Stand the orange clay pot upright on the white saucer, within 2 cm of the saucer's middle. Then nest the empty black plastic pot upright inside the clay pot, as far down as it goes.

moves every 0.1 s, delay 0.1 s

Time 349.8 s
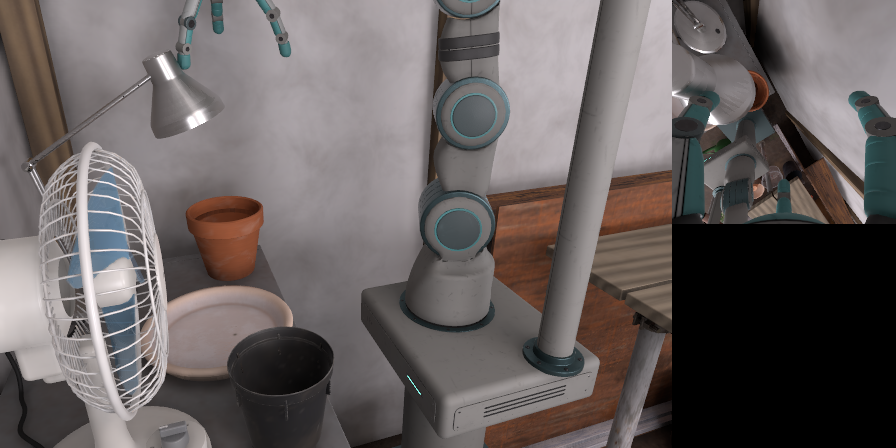C523 R448511494496596528562480576184t500395679i591553679m409553679e544488445

hold
R504500500500498500500
R511501501500495500500
R517504501499491499500
R518507501499487499500
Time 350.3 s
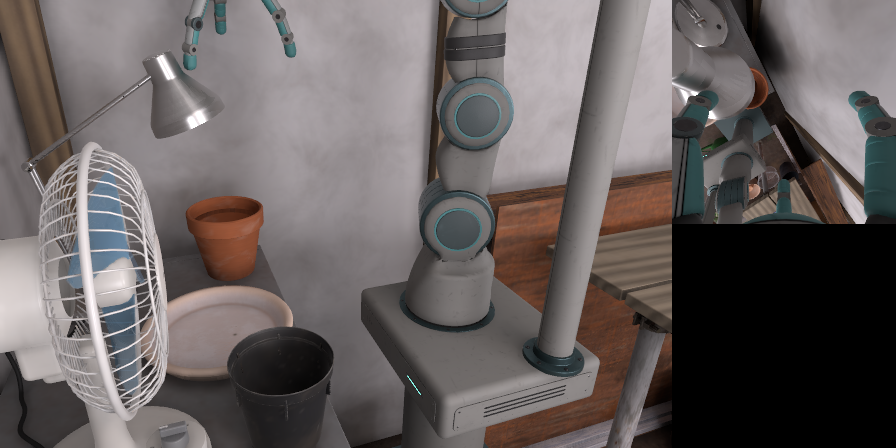C523 R452512494495596528556480580184t500394679i591553679m409553679e550488445

R517511502499485499500t500501500
R517515502499484499500
R516519501500483499500
R514520502500483499500
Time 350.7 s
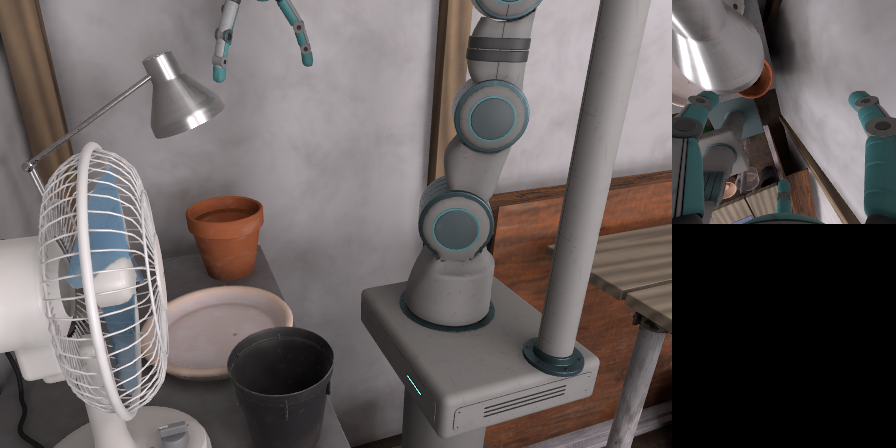C523 R459518495490596525537480591184t500395679i591553679m409553679e558489443

R512523502500483499500
R511526502500483499500
R509528502501483499500
R507529502501483499500
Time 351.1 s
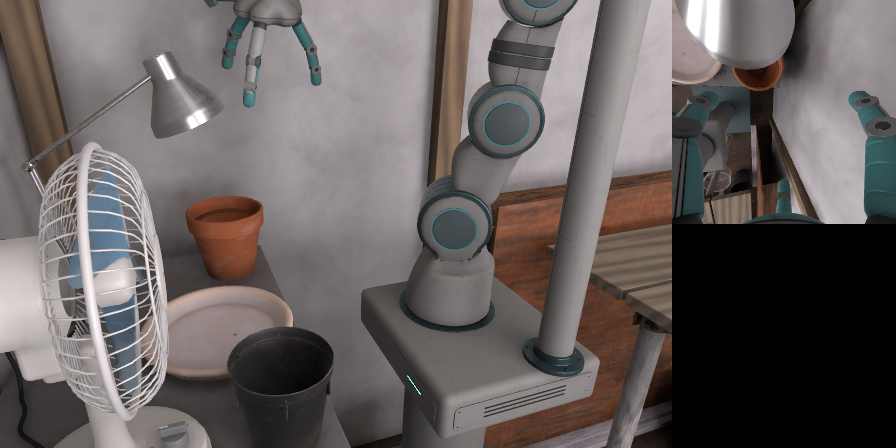C523 R464529496485596522511480597184t500395679i591553679m409553679e568491440

R506530502502483500500
R505531502502483500500
R503531501502483500500
R501531500502483500500
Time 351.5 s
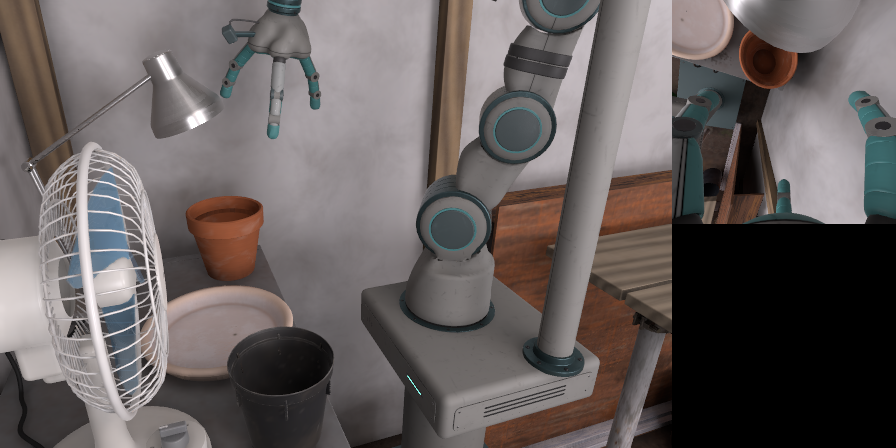C523 R466543496480596520485477596184t500395679i591553679m409553679e575493437

R500531499503483500500
R499531498503483501500
R498530497503483501500
R496529497503483500500
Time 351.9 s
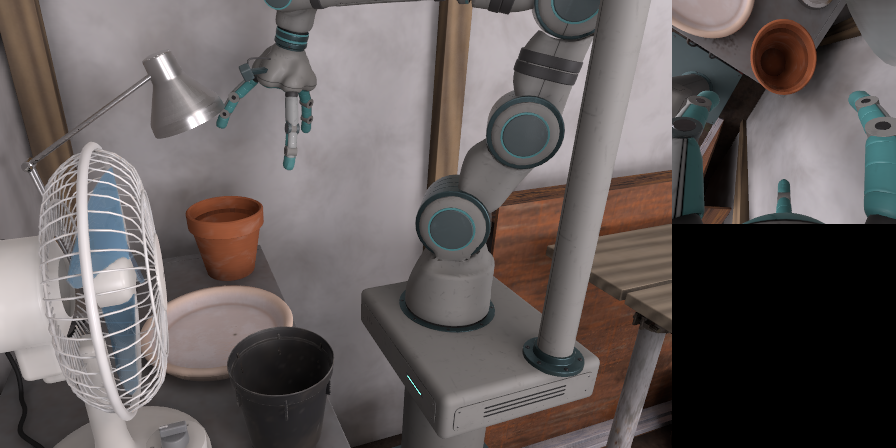C523 R465557496474595518460473588184t500395679i591553679m409553679e579495435

R494528495504483500500
R492527493504483501500
R490524491504484501500
R488523489505484500500
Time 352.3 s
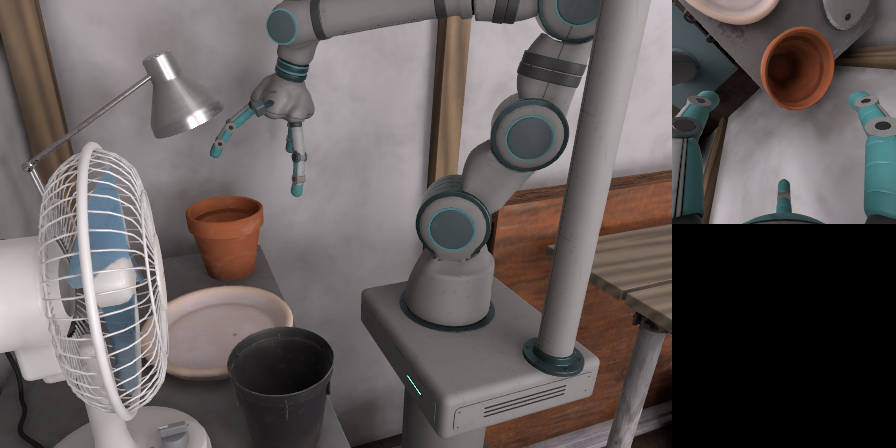C523 R462569493469594516439468572184t500395679i591553679m409553679e580496435

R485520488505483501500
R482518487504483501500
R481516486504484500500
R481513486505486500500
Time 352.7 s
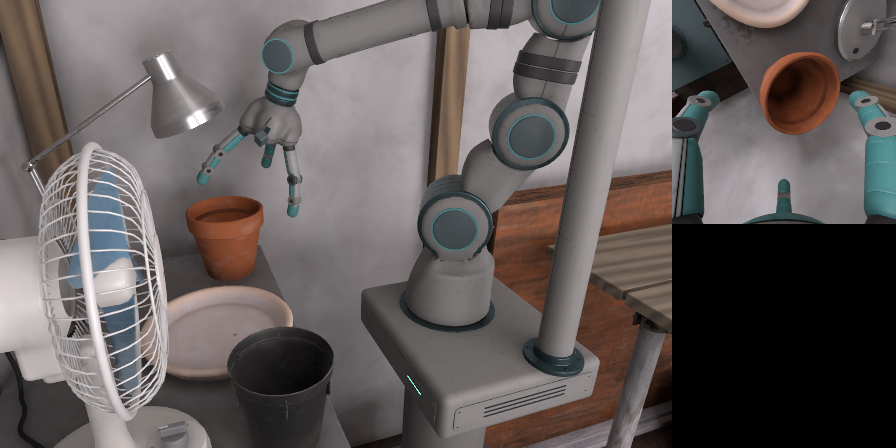C523 R454579487465593515421463549184t500395679i591553679m409553679e577495439

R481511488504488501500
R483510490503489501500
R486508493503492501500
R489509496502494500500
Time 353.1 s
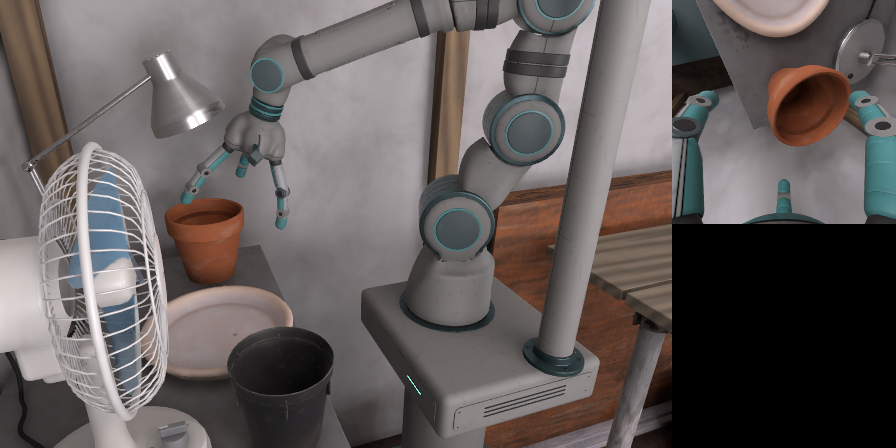C523 R447583482463592514415460534184t500395679i591553679m409553679e573494441

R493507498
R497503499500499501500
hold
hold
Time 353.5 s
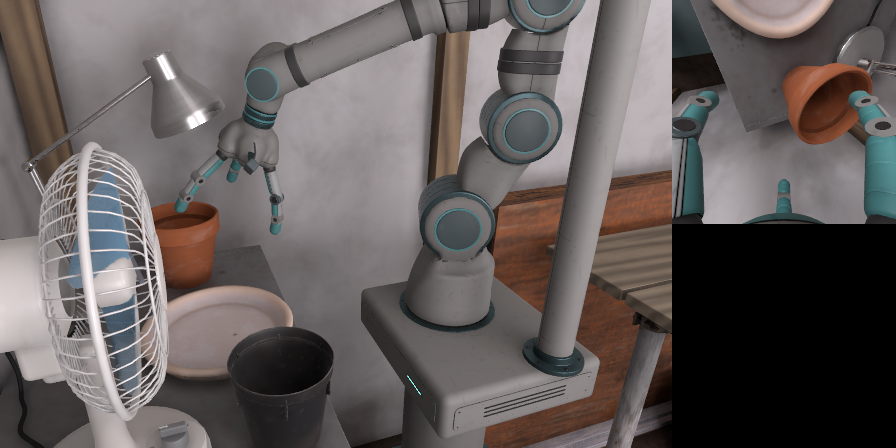C523 R444585482462591514414459530184t500395679i591553679m409553679e570493442

hold
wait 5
R491503495501500504500t500502500i499499500m501499500
R481507488503499508500t500506502i493496503m507496503
R473511483504499512500t500502500i498499500m502499500
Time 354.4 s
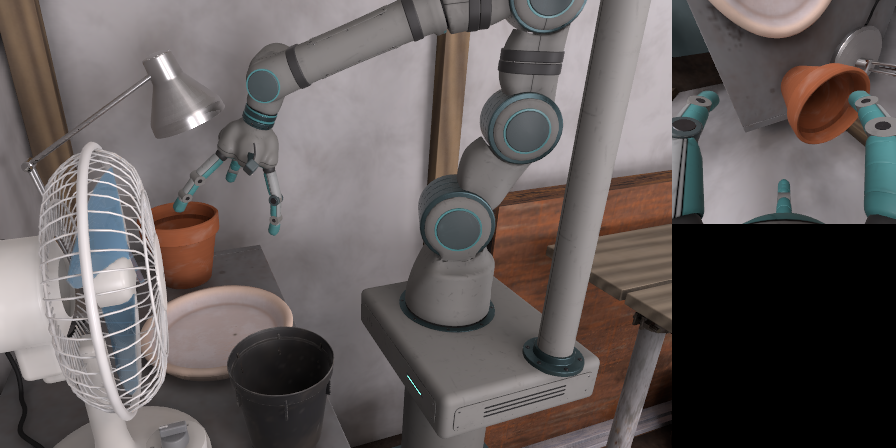C523 R442586481459590514415457530184t500395679i591552679m409553679e570493442

R467513482505499514500t500506502i492496503m508496503
R465517487504498513500t500498500i503502499m497502499
R466520493503498511500t500498499i503501498m498501498
R473522499
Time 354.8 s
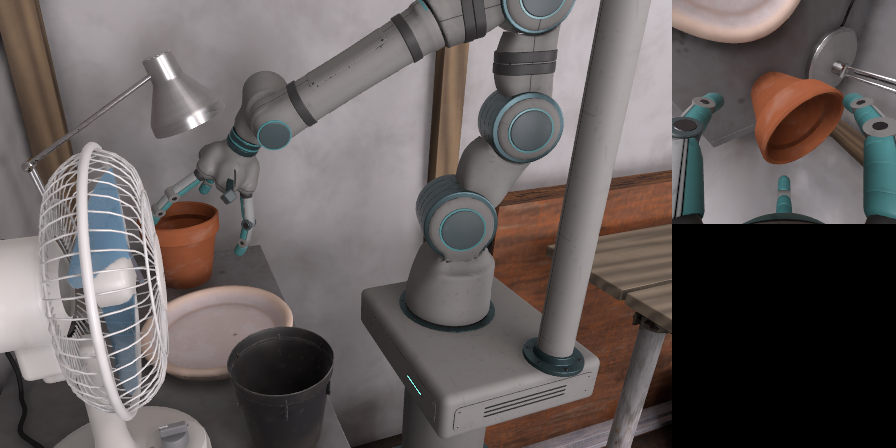C523 R428591474444581519423441526179t500400680i586550681m414550681e566493445

R480522503
R486517505
R490512504
R494505502
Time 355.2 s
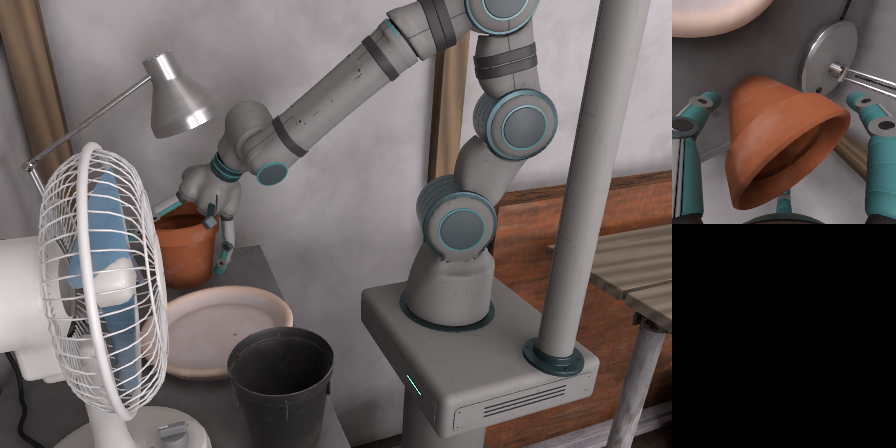C523 R418601475440578520426437524184t500397679i589551679m412551679e553494445

hold
hold
hold
Rt500507500i494497500m506497500
Rt500513500i489494500m511494500
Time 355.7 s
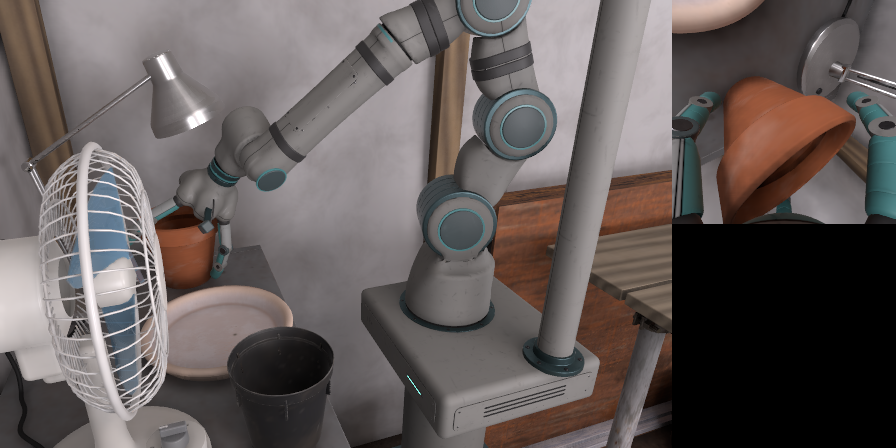C523 R417602475440577520426437524184t500397679i589551679m412551679e552494445

Rt500512500i489494500m511494500
R500500500t500508500i490494500m510494500
R500500500t500494500i489494500m497501500
Rt500500502i495497501m506496502
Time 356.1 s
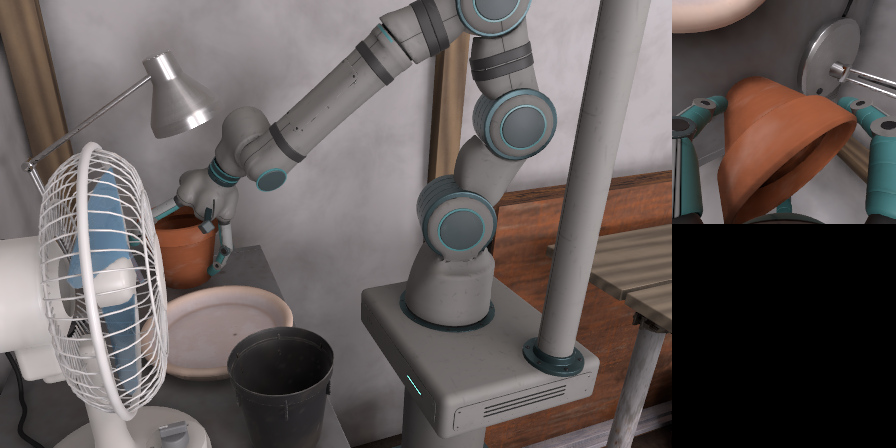C523 R417602475440578520426437524161t500407678i577544679m422546678e552494445

Rt500513504i485492503m521487503
Rt500525503i471483501m536479501
Rt500527502i466481499m537479499
R501500500m533481500
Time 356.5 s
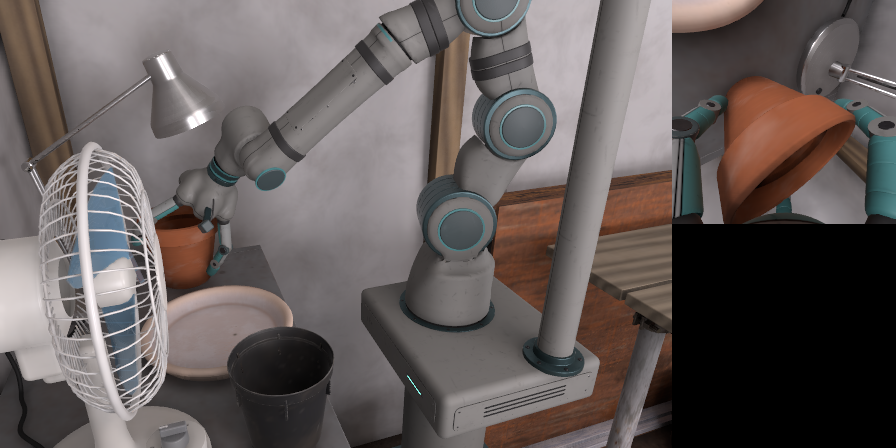C523 R417602475440578520426437524154t500408680i572541679m426543679e552494445

R502499500
R506493501500499501500i469484500m533483501
R513487501500498501500
R521480501500496500500i467484499m533486500
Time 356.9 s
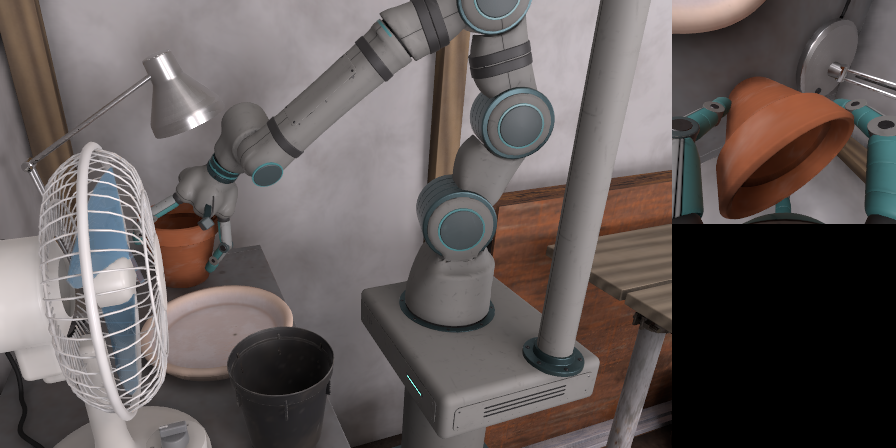C523 R418600475441578519426438524148t500412681i571538679m427539679e553493445

R526473499500494498500i464485499
R527466491500492496500t500516501i463486498m532492499
R524461480499489495500i463488498m533494498
R520462467499488494500m534495498
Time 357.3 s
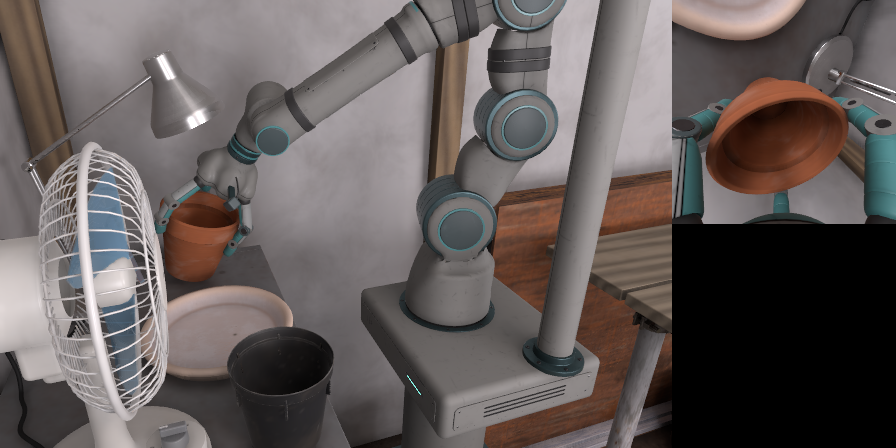C523 R429591474442581514421441518141t500417681i571535680m429534680e567492444

R516470458499488493500
R514479453499488493500
R512486451499488493500t501513501i464489498m534495498
R509490450499488494500
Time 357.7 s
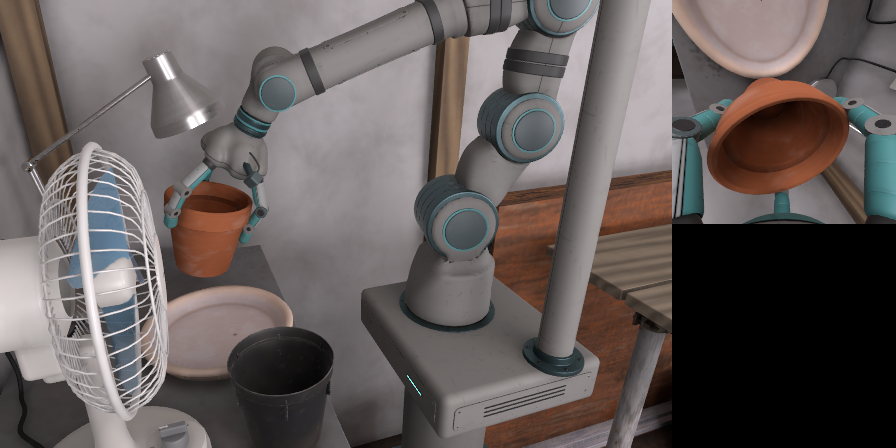C523 R438582457450586503414450504141t500418681i572536680m430536680e577494448

R507492450499488495500
R506495453499489495500t501512501i463489498m535495498
R505498457500490496500
R504503465500491497500t501511501i463490498m535496498
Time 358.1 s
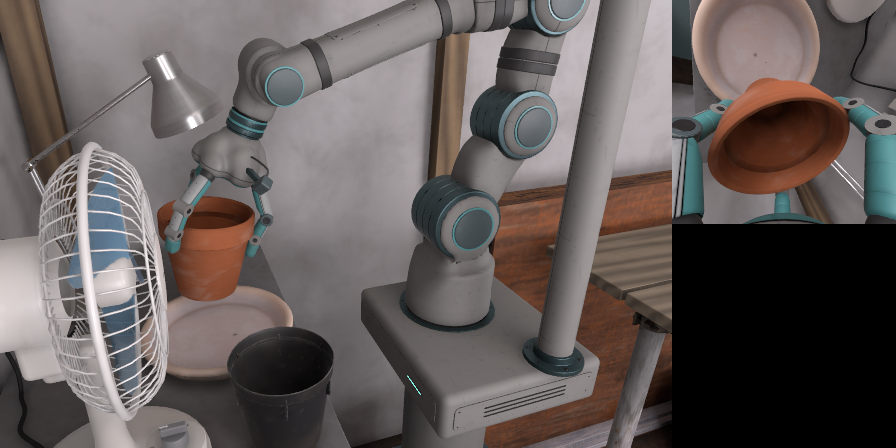C523 R442582433459591495410459487141t500418681i572536680m431537680e574494455

R505505473499493498500t501510501
R504504480498496500500t501510501i463491498
R504503486499498500500t501509501m535495498
R503500493t501509501i462491498
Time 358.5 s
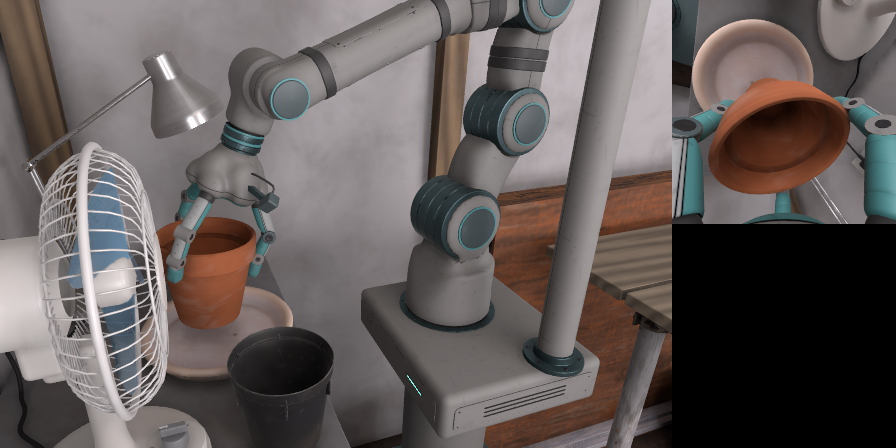C523 R445586423462592492410461480141t500419682i573537680m431537680e571493456

Rt501508501m536496498
Rt502508501
Rt502507501i462491498
R500495500t502507500m537496497
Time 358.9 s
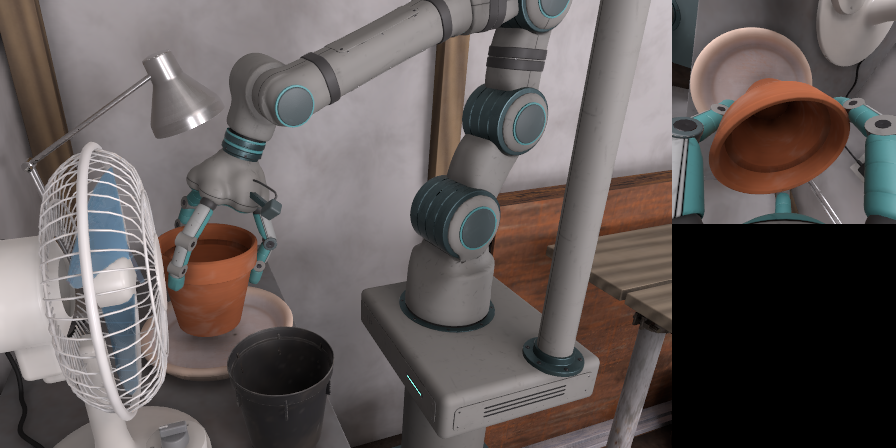C523 R445587421462592492410461479141t500419682i572537680m431538681e571493456

Rt502507500i461492497
Rt502506500
Rt502506501i461493498m537496497
R501498500t502505501
R502505502501500497500t502505500i460493497
R503512503502500495500t502505500i460494497m537495497
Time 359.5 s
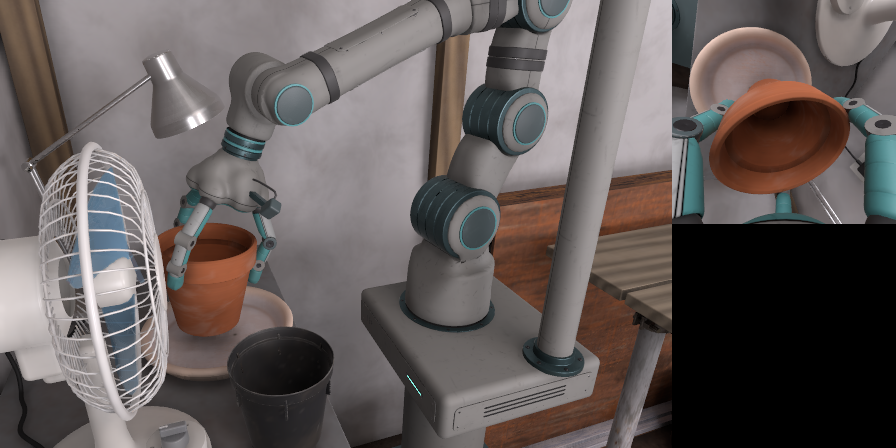C523 R445587421462592492410461479142t500419682i572537680m431539681e571493456

R502515503502500495500t502505500
R501512502501500497500t502505501i459494497
R501508501t503505501m536494497
R501504500t503505501i459495497
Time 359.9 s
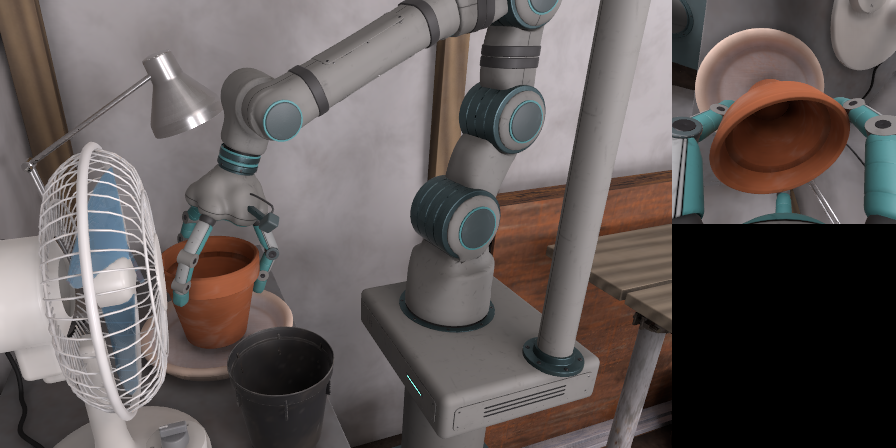C523 R446595422469595494408468478142t500419681i572538680m431539681e565492453

R501500500500500500500t503504500
Rt503504500i459494497
Rt503503500
Rt503503501i460494497
R500503500t502500501i472490500m526490500
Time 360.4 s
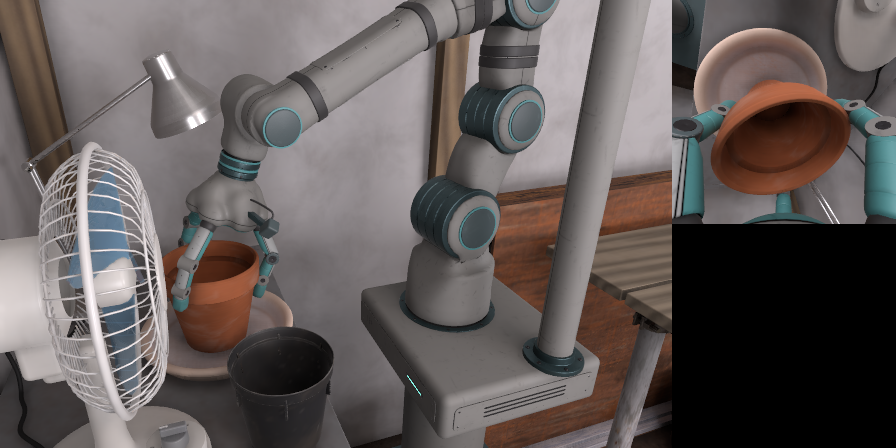C523 R446596422469595494408468478142t500420682i571540680m429540680e565492453

R500502500t501501500i490498501m510498501
R502501501t500499499i501500500m499501500
R502500501t500497499i502502500m498502500
R502499501t500495500i503502500m496503500
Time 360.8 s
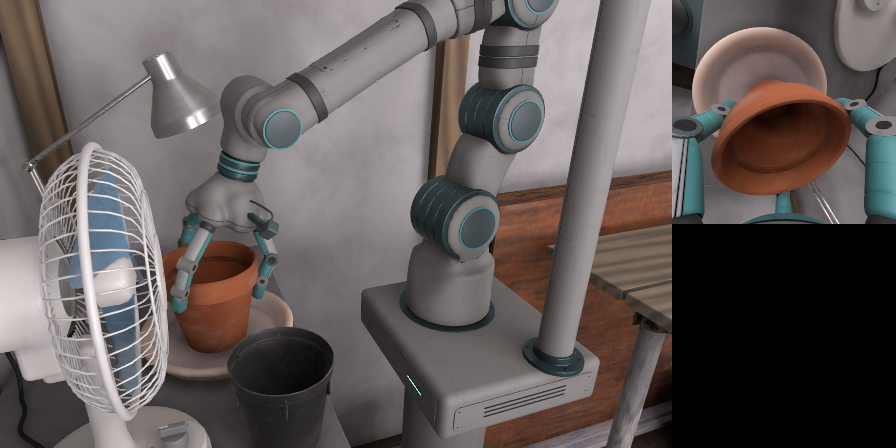C523 R446596422469595494408468478145t500419681i573541680m428540680e565492453

Rt500484499i514509499m486509499
R501499500t500485498i516511498
R501498500t500489498i509506499m492505499
R501496500i500501499
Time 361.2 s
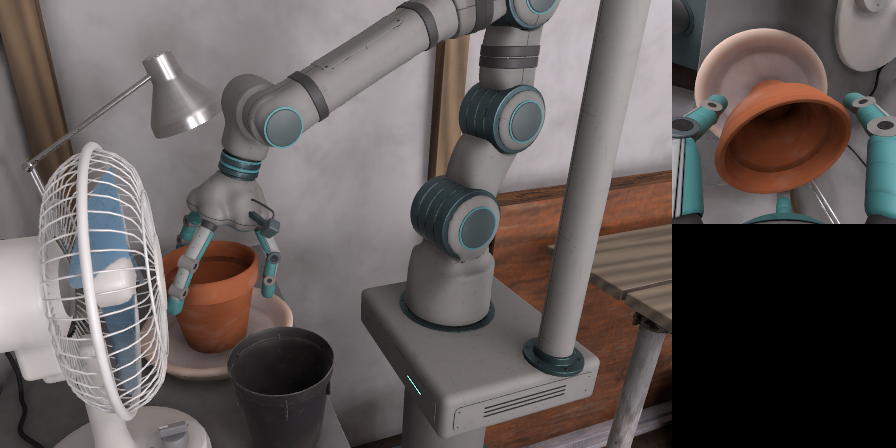C523 R446595422469595494408468478179t500402680i588551679m414549679e566492453

R502491501
R505484500
R510477496500497499500
R516473490501494499500m500501499
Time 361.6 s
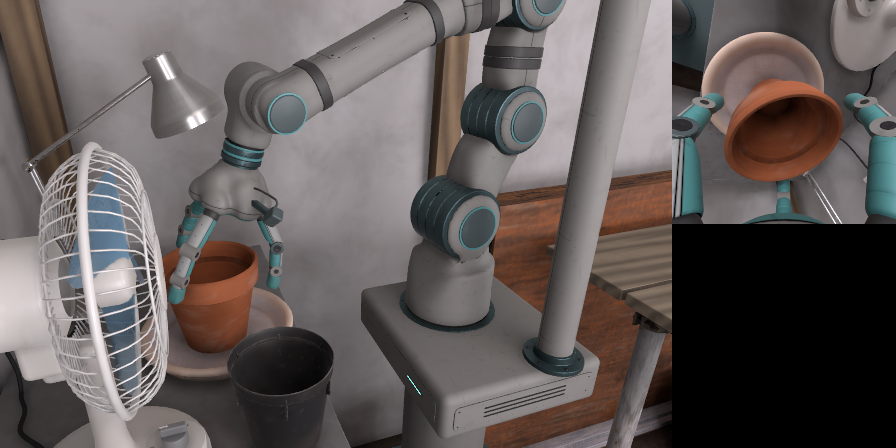C523 R448590422469595494408468478178t500401679i586549679m414549679e568492455

R525478480501490499500
R533488470500485499500
R537495466500484499500
R538499464499484498500
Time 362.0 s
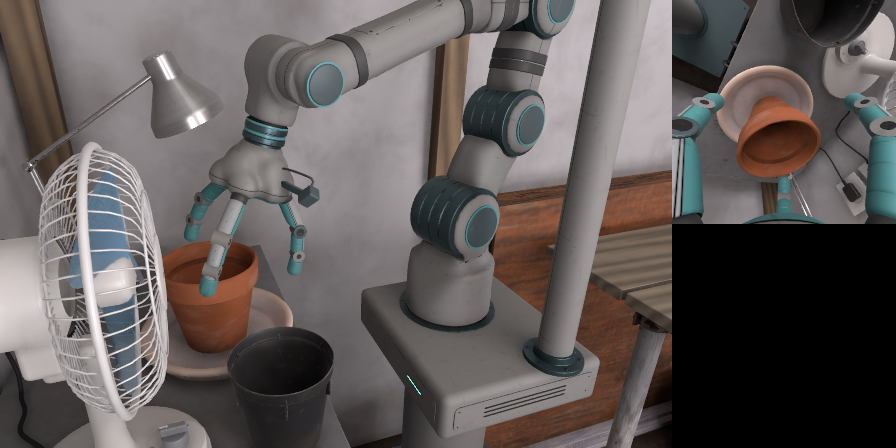C523 R462582410471595489414469459178t500401679i586549679m414550679e577497467

R538502463499483498500
R537503464499484499500
R535503466498485499500
R531504468498486499500
